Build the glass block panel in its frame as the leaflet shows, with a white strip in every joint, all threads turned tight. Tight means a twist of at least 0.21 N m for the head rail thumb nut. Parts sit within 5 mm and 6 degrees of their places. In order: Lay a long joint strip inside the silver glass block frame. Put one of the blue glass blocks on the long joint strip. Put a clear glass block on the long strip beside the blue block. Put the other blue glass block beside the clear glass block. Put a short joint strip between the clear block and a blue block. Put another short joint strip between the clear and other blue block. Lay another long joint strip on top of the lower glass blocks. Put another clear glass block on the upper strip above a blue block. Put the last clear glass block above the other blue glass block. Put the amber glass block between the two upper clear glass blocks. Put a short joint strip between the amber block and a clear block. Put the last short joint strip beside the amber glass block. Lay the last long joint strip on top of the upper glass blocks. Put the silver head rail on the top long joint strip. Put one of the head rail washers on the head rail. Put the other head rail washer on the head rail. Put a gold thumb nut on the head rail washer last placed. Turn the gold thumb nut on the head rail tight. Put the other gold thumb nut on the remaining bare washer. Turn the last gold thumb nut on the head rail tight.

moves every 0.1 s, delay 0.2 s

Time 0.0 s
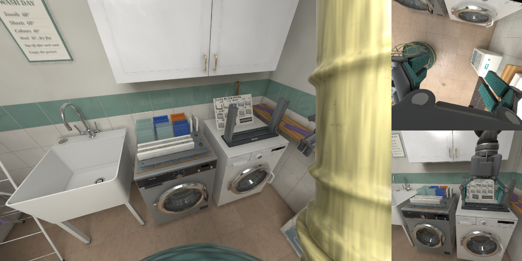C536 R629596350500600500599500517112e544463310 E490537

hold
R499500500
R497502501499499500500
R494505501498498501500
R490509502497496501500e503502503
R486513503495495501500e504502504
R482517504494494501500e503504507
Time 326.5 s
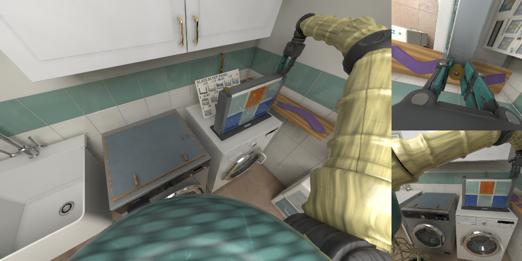C547 R646587465499600501463499593028e623528346 E492548

R499499499499552500500
R500499498499552500500
R500499498500553500500
R500499498499552500500
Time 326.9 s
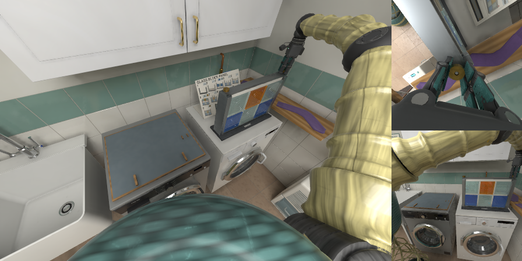C547 R646587465499600501549500587028e621526347 E492548

R500499498499553500500
R499499498499552500500
R499499498499552500500e495498502
R500499498499552500500
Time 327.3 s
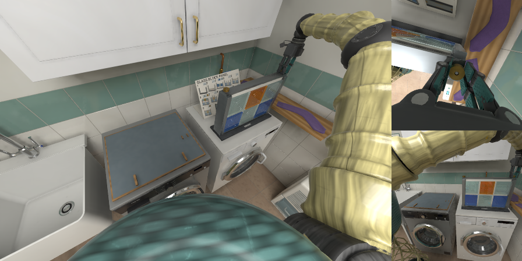C547 R646587465499600501597501526028e618523347 E492548

R500499498499553500500
R500499498499552500500
R499499498499552500500
R500499498500552500500
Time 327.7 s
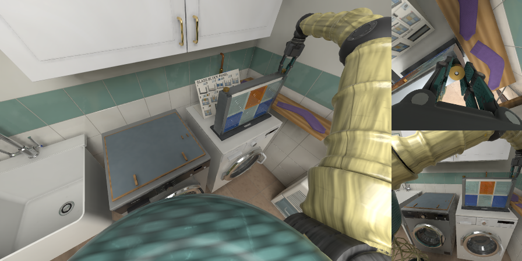C547 R646587465499600501587501450028e616522348 E492548

R500499498500552500500e496496501
R500499498500553500500
R500499498500550500500
R500499498500542500500
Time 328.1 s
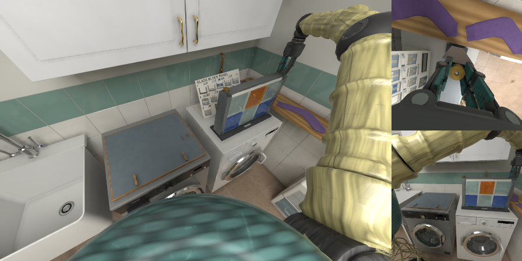C547 R646587465500600501525501403028e613520349 E492548

R500499498500533500500
R500499498500528500500
R500499498500528500500
R500499498500528500500
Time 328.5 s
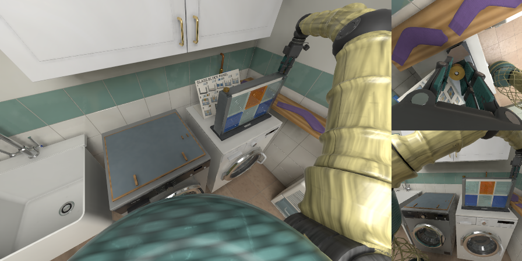C547 R646587465500600501467501406028e610519350 E492548

R500499498499526500500e499502501
R500499498499516500500
hold
hold
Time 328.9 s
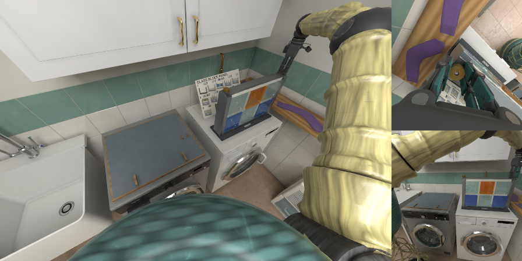C547 R646587465500600500434500425028e609519351 E492548

R500499498500509500500
R500499498500516500500
R500499498500512500500
hold
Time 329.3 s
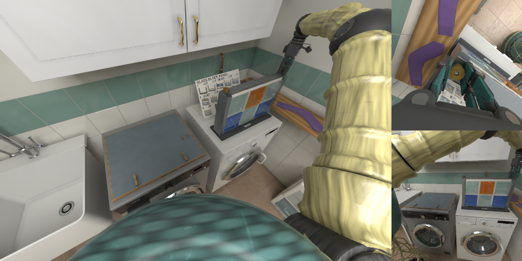C547 R646587465499600501427500432028e609519351 E492548

hold
R499499499500500500500
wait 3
R500499499500500500514
hold
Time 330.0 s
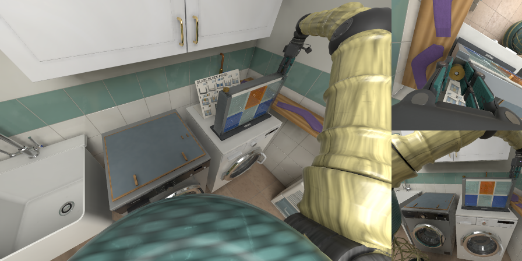C547 R646587465499600501423500436028e609519351 E492548

R500498498500501500500
hold
hold
hold
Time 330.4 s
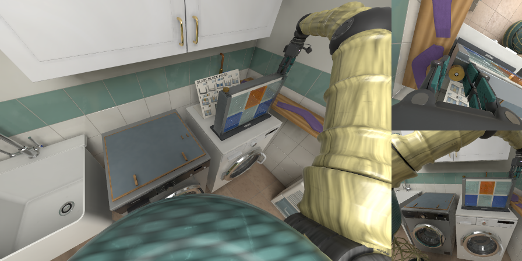C547 R646587465499600501422500437042e609519351 E492548

R499498500
R499493500
R498487499
R496482496
R494479491
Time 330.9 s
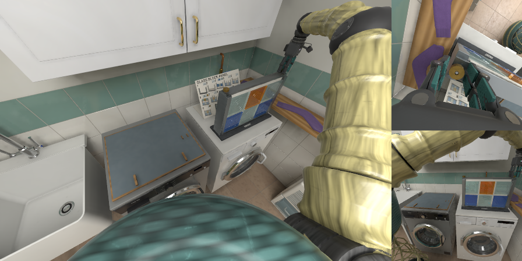C547 R646585465499600501422500437042e608518350 E492548

R490475483
R485473475
R479475467
R476479461
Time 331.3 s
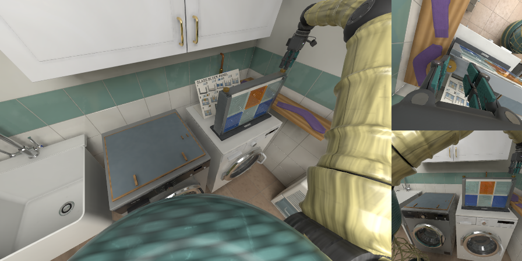C547 R642575458499600501422500437042e608505343 E492548

R474484458499500500500e501454460
R475488457e500459461
R477491461e498466465
R479493467e497473471
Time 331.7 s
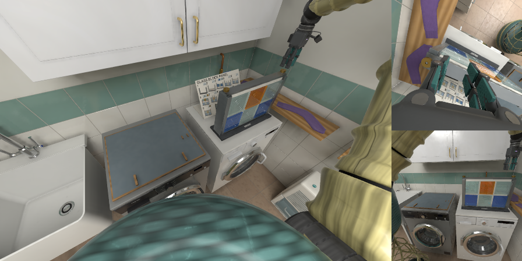C547 R631568441500600501422500437042e608484326 E492548

R484495475e498481479
R489497483e498488486
R494499491e499495493
hold
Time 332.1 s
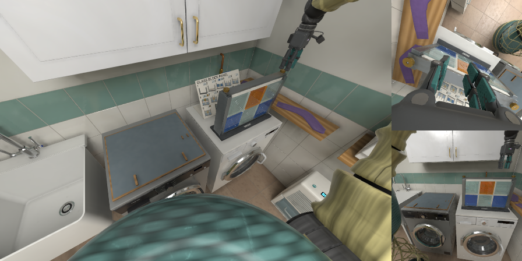C547 R624566429500600501422500437042e607474315 E492548

hold
hold
R499499499
hold
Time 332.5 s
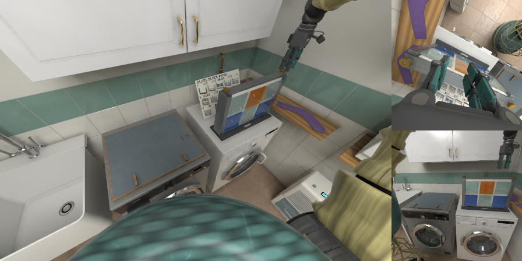C547 R624566429499600500422500437042e606474315 E492548

hold
hold
hold
hold
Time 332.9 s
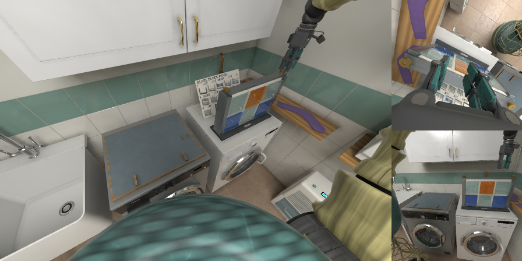C547 R624566429499600500422500437042e606474315 E492548

hold
hold
hold
hold
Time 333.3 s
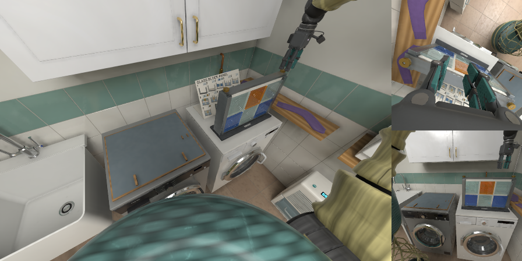C547 R624566429499600500422500437042e606474315 E492548

hold
hold
hold
hold
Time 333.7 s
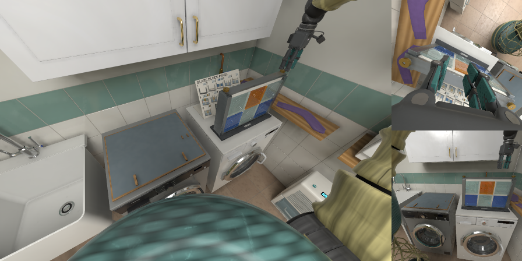C547 R624566429499600500422500437042e606474315 E492548

done
